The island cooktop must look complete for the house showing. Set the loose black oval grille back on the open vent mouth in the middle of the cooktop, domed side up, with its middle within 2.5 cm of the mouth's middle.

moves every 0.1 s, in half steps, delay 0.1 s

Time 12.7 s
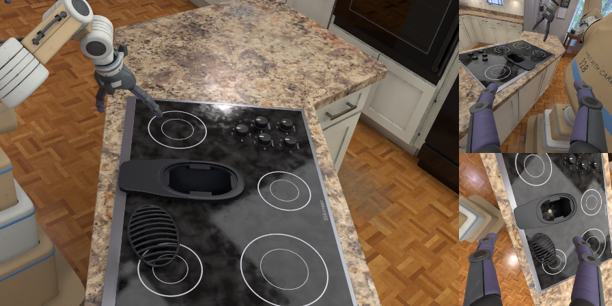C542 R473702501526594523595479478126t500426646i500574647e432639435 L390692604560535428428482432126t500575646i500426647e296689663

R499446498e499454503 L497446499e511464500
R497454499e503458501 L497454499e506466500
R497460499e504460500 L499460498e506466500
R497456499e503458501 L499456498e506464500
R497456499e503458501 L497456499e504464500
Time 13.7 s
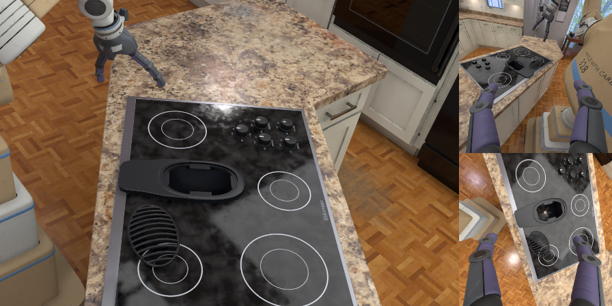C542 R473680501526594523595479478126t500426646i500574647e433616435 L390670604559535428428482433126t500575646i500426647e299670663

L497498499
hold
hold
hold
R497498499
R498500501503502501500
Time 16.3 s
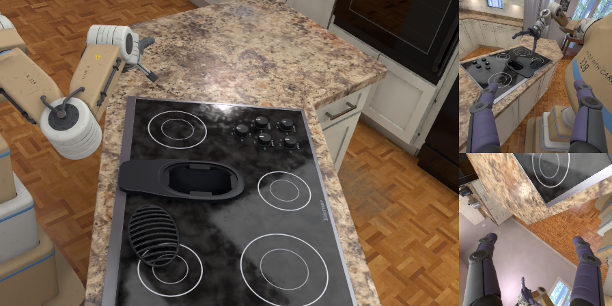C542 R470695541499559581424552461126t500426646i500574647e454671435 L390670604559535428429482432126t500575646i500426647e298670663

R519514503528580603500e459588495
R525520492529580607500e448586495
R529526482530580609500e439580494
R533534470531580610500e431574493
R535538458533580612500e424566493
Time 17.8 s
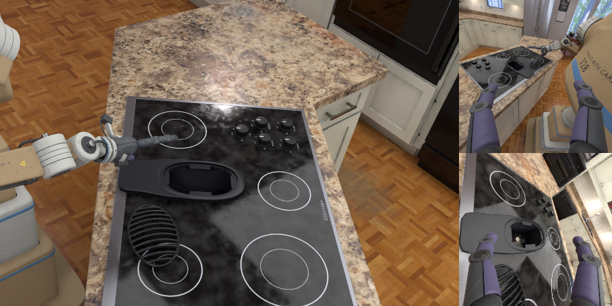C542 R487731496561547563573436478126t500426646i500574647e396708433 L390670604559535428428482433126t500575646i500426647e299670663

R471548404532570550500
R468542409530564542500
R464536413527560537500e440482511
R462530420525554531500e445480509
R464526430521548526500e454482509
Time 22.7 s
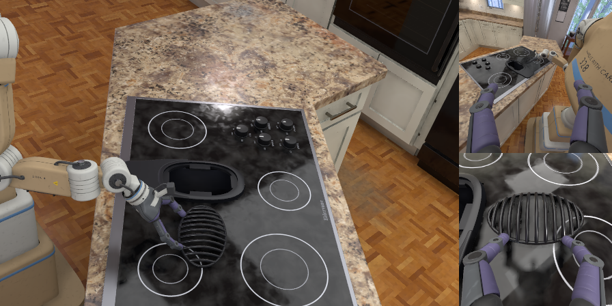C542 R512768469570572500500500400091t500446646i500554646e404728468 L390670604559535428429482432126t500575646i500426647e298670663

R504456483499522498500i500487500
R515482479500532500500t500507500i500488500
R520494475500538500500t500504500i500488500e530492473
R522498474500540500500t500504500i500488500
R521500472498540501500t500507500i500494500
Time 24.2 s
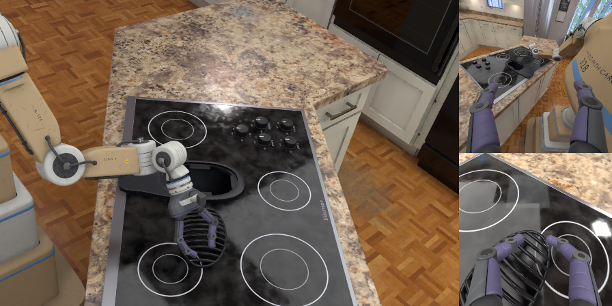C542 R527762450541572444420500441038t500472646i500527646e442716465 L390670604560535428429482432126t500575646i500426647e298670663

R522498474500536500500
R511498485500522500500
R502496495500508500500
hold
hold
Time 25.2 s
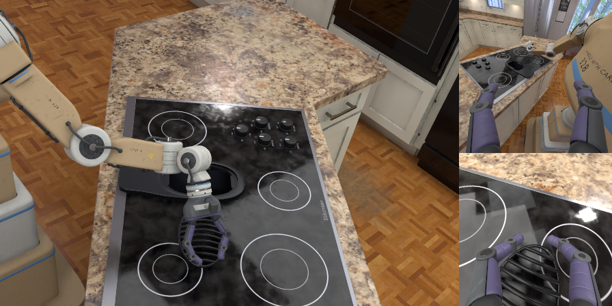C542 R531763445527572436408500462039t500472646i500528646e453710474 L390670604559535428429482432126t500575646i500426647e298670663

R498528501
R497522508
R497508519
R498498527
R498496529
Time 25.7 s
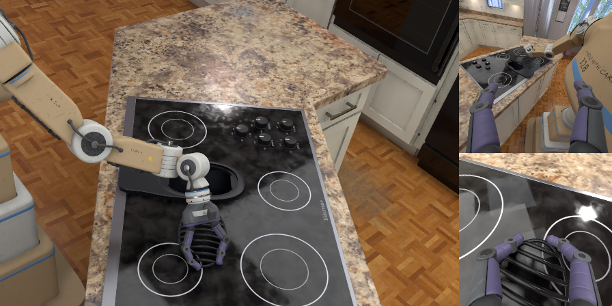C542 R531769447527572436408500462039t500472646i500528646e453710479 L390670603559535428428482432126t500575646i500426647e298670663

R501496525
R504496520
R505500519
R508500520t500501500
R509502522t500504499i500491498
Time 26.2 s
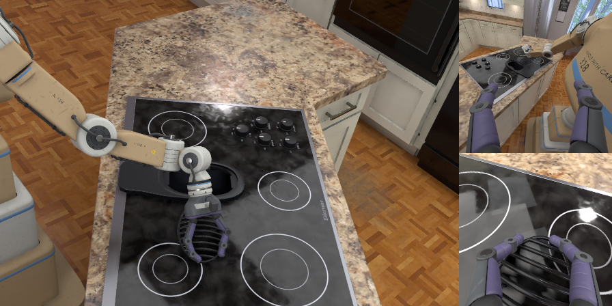C542 R532768452527571435408500462044t500472646i500533647e455709483 L390670603559535428428482432126t500575646i500426647e298670663

R508502525t500508498i500482496
R506502526504502499500t500512496i500472493
Rt500515495i500468490
Rt500506498i500485496
R496496495t500487504i500515505
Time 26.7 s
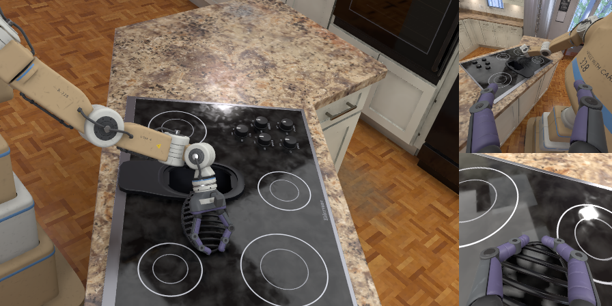C542 R535769457526572436408500462012t500484642i500513642e458706488 L391670604559535428429482432126t500575646i500426647e298670663

hold
R495496498500500500500
Rt500495501i500509502
Rt500484502i500518502
Rt500458499i500543499
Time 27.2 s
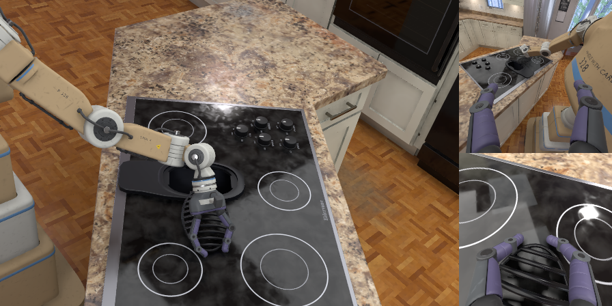C542 R534769457526572436407500462041t500471646i500528647e458706488 L390670603559535428428482433126t500575646i500426647e298670663

R497496499t500442489i500557491
Rt500447481i500559482
Rt500467482i500539481
Rt500484489
Rt500492494
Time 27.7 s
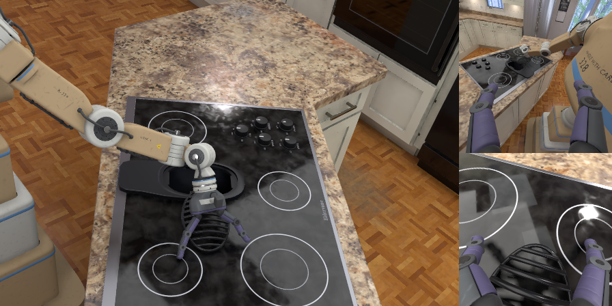C542 R535769456526572436407500462126t500406633i500598633e458706488 L390670603559535428428482433126t500575646i500426647e298670663

Rt500495494
hold
R496496501t500505503i500495503
R490494517500496500500t500512510i500487508
R482490535500490500500t500512510i500487508
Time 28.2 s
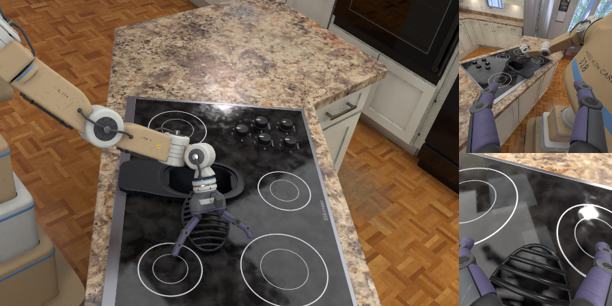C542 R535769457526572436407500462126t500400627i500601630e458706488 L390670604559535428428482433126t500575646i500426647e298670663

R478488543500486500500t500501500i500498501e476526488
R476490548500486500500t500508505i500487507e480520488
R478492547500488500500t500501501i500496502
R479494545500492500500t500509506i500484508
R484496541500494500500t500500501i500501500
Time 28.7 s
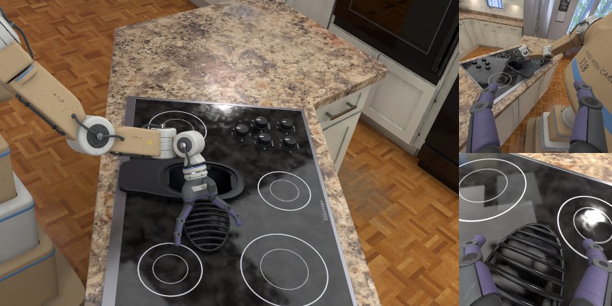C542 R530767468533572439412500452126t500412637i500585639e452712485 L390670604559535428428482433126t500575646i500426647e298670663

R488498539500496500500t500503502i500495503
R491500536t500499500i500506498
R492500533i500504498
R491500532
R490502530
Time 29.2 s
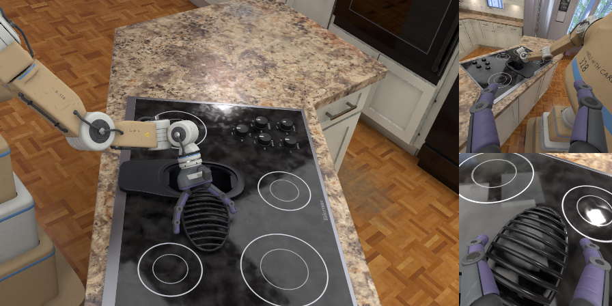C542 R527768479535572440414500449126t500414639i500585640e452712491 L390670604559535428428482433126t500575646i500426647e298670663

R495500519
hold
R497496499
hold
Rt500505504i500496503
Rt500512507i500488507
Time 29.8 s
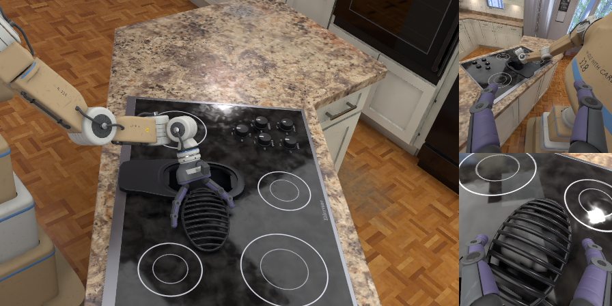C542 R527768483535572440414500450126t500414639i500586639e452712493 L390670604559535428428482432126t500575646i500426647e298670663

Rt500513506i500488507
Rt500511504i500488505
Rt500495497i500489502
Ri500487501
Rt500497499i500493503
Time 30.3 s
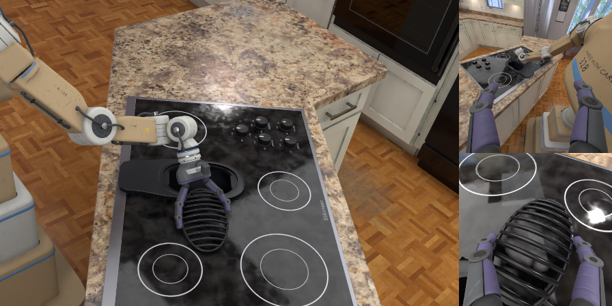C542 R527768483535572440414500450126t500426645i500572646e452712493 L390670604559535428428482432126t500575646i500426647e298670663

Rt500511504i500482505
Rt500522507i500468505
Rt500523507i500462503
Rt500527508i500459500
Rt500528508i500459499
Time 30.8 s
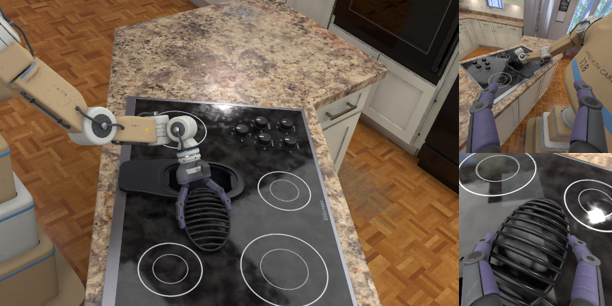C542 R527768483535572440414500450124t500423644i500564649e452712493 L390670604559535428428482433126t500575646i500426647e298670663

hold
hold
hold
R500486500
R501472504499498503500
R502466510499490503500
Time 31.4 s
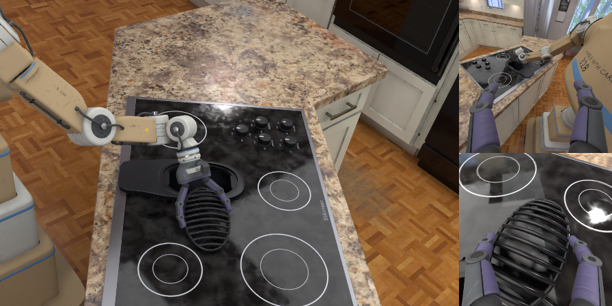C542 R527766483536572440414501450113t500429647i500558649e453711492 L390670604559535428428482433126t500575646i500426647e298670663

R499470520499478503500t500521503i500462497e505498470
R497478529498470501500i500461496e498506462
R492490529496464501500t500518499i500472494
R489496528497462499500t500488495i500535499
R487498527499462498500t500482493i500548498
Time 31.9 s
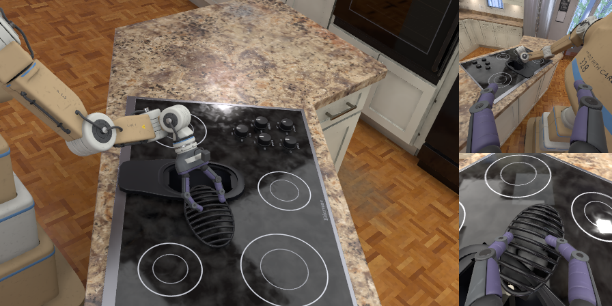C542 R527761489549571449428500431049t500456650i500521645e451713482 L390670604559535428429482433126t500575646i500426647e298670663

R491498514500476500500t500482495i500552495
Rt500495498i500516497
Rt500501501i500498501
Ri500490502
R500498496500508500500t500489501i500505502
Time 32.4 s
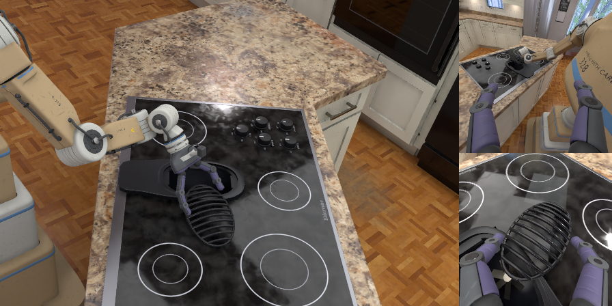C542 R526761492555571456438500421113t500438645i500567645e449715479 L390670604559535428428482433126t500575646i500426647e298670663

R503498492500520500500t500477495i500520495
R505498491500528500500t500480494
R506498489502530499500
R506498489503530501500
R506498489501530502500
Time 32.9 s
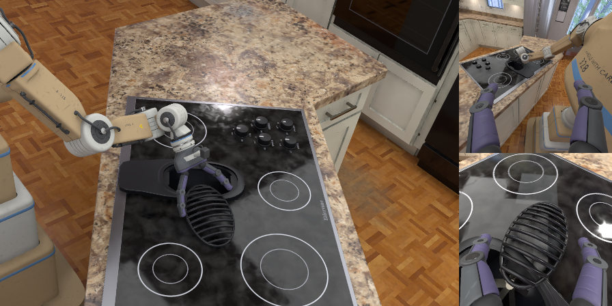C542 R528762490546571447424500435126t500416641i500583642e453712489 L390670604559535428429482432126t500575646i500426647e298670663

R506498489500530500500
R506498489500528500500
R506500489502528499500
R506504489502528499500
R503512490500522500500
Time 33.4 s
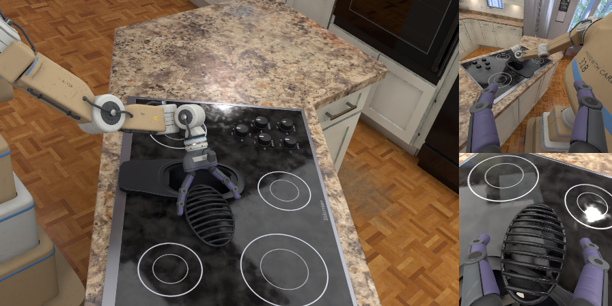C542 R529762487531572438410500456126t500416640i500584641e457706500 L390670604559535428429482432126t500575646i500426647e298670663

R500518494500512500500
R498520494
R497522497
R495516498
R497506499
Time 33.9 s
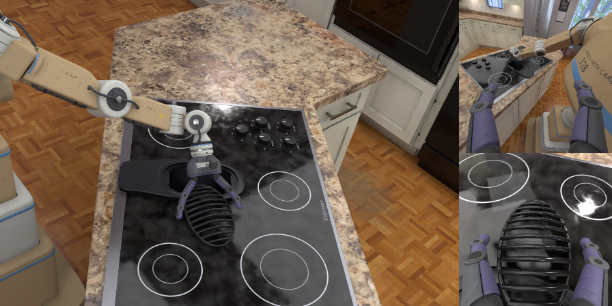C542 R530768486524572434406500466126t500416640i500584641e459701507 L390670604559535428428482432126t500575646i500426647e298670663

hold
hold
hold
hold
R494494496
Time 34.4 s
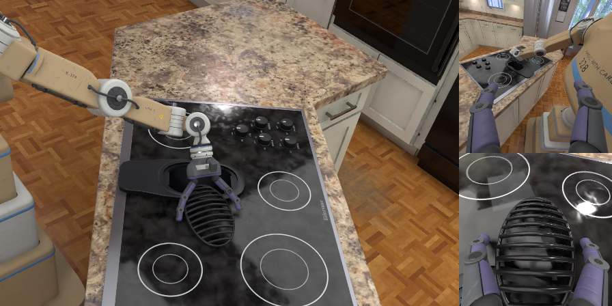C542 R530769486524572435406500465126t500416640i500584641e459701508 L390670604559535428428482432126t500575646i500426647e298670663

R491494495
hold
hold
R497494497
hold
Rt500507504i500492504
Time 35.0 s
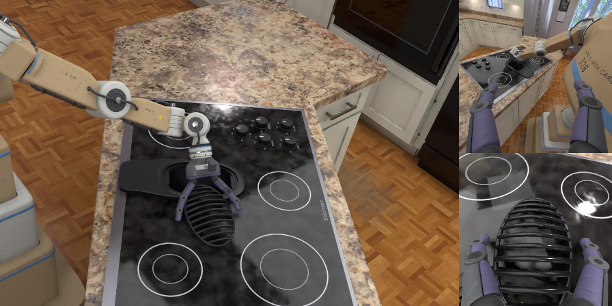C542 R530769486524572435406500465126t500416640i500584641e459702507 L390670604559535428428482433126t500575646i500426647e298670663

Rt500513506i500486506
Rt500512505i500487505
Rt500508502i500490502
Rt500504501i500487501
Rt500495498i500491500
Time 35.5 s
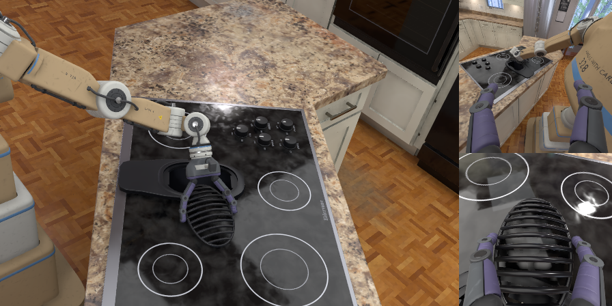C542 R530768486524572435406500465124t500429646i500569646e459702507 L390670604559535428428482433126t500575646i500426647e298670663

Rt500501501i500487504
Rt500514504i500476505
Rt500525506i500467504
hold
Rt500530507i500462499
hold
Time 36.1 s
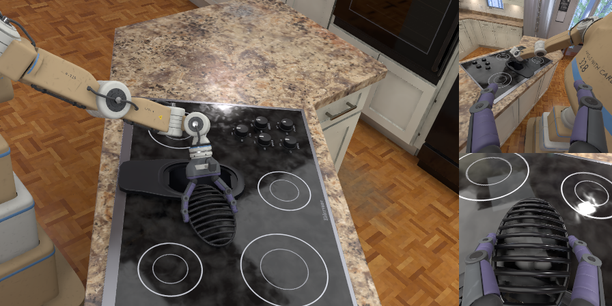C542 R530768486524572435406500465120t500427646i500563648e459701507 L390670604559535428428482432126t500575646i500426647e298670663

hold
R497482497t500527506
R499468498
R500458506500492500500
R495458515499482498500e490520476
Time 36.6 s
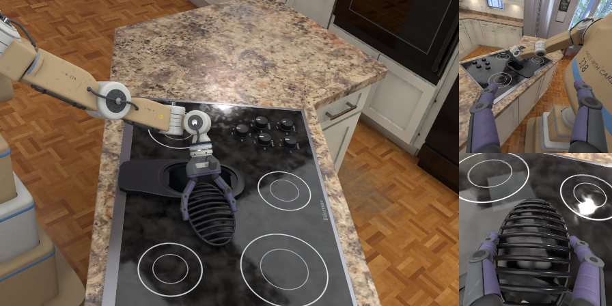C542 R530765486524572435406500465119t500429647i500565647e458702506 L390670604559535428428482433126t500575646i500426647e298670663

R489472521497472499500e484532465
R486486525497466499500
R486494529497464499500
R485494527497464499500e483524457
R486494529497464499500e486520448
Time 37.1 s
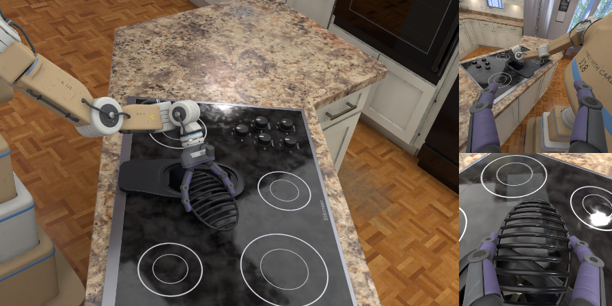C542 R529761493542571444420500440119t500429647i500565647e454711494 L390670604559535428428482433126t500575646i500426647e298670663

R485494527497464499500e488516442
R487496527497464499500e488514447
R487496527499462498500e482514453
R487496527499464498500e476516462
R487494527499464496500e473518465
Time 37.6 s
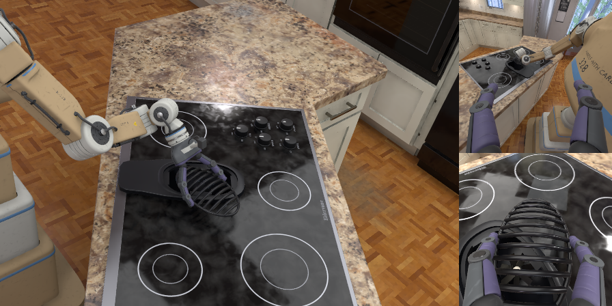C542 R526761500558570458442500419119t500428647i500565647e451714482 L390670604559535428428482433126t500575646i500426647e298670663

R488496529499464496500e468520468
R487496527499464498500e462522470
R487496527501464497500e459522471
R487496527501462497500e454522471
R489494526501464497500e454520475
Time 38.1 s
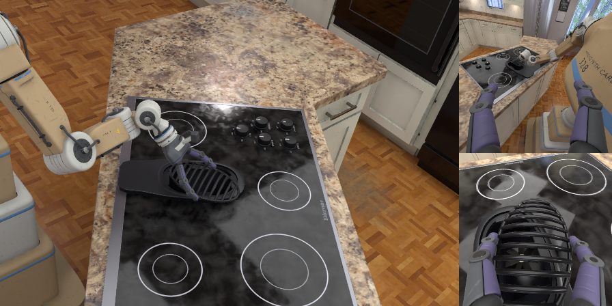C542 R523761509571568481474500403119t500428647i500565647e440720472 L390670604559535428428482433126t500575646i500426647e298670663

R489496526500464496500e453520478
R489496528500462496500e454518482
R491496525501464497500t500525505i500459500e459514484
R493496516502478499500e476508492
R495496504e491504499
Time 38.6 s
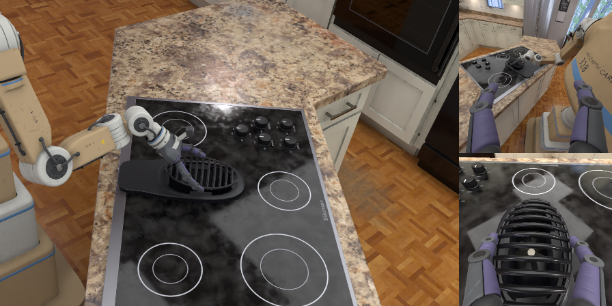C542 R521760517575566504506500400119t500428647i500564647e429723467 L390670604559535428428482433126t500575646i500426647e298670663

Re499502503
hold
R497496499
hold
R498496501
hold
R500498500
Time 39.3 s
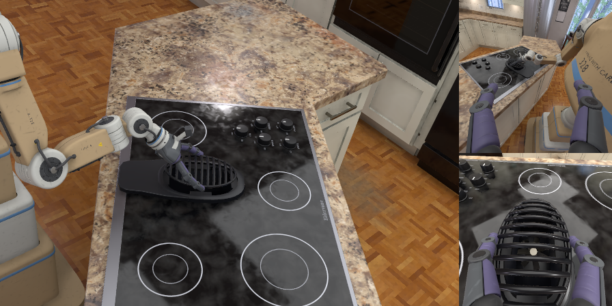C542 R521760517575566506507500400119t500428647i500564647e429724467 L390670604559535428428482432126t500575646i500426647e298670663

hold
R497496499
hold
R497500497499498498500
R500510494499496496500
R500518494500494496500
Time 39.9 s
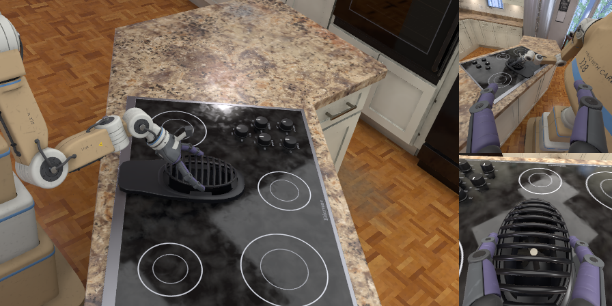C542 R521761517575566506508500400119t500428647i500564647e428724467 L390670604559535428428482432126t500575646i500426647e298670663

R499518496
R497512497
hold
hold
hold
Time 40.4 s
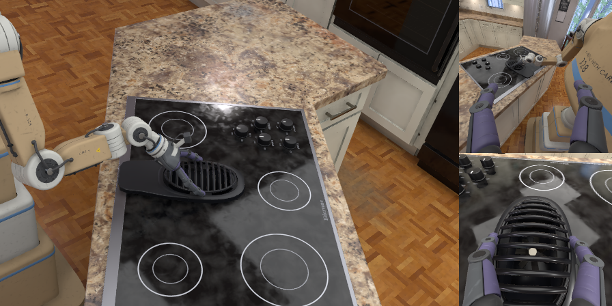C542 R522765516576565508510500401119t500428647i500564647e427724466 L390670604559535428429482432126t500575646i500426647e298670663

R497496499t500513504i500479503
Rt500501500i500500501
Rt500498500i500502500
Rt500496499i500504500
Rt500492497i500511498
Rt500496498
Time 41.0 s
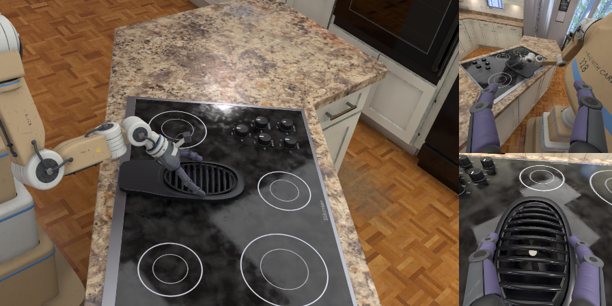C542 R522765517576564508510500401126t500425646i500568647e427724466 L390670604559535428428482433126t500575646i500426647e298670663

Ri500507498
Rt500500499
hold
R499498498
hold
hold
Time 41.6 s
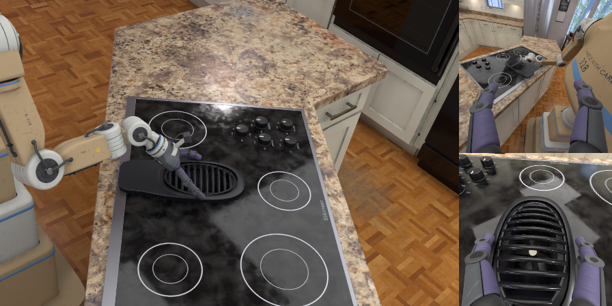C542 R522765516576564508510500401126t500421644i500577645e427724466 L390670604559535428428482433126t500575646i500426647e298670663

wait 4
R493478498
R487458499501500497500
R480444497500500496500
R476438494500500494500
R472430494500500494500e521480470
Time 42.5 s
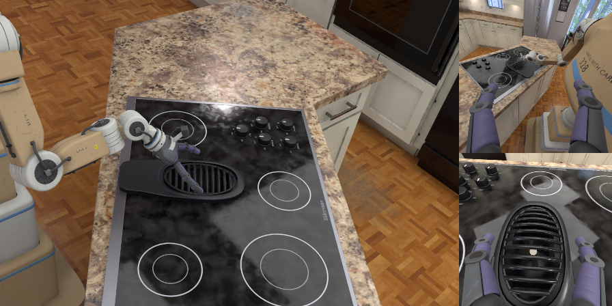C542 R519758516577563508511500401126t500421644i500577645e427724464 L390670604559535428428482433126t500575646i500426647e298670663

R469426497502502493500
R471432497502500493500
R473440498500500494500
R477450496
R485470495
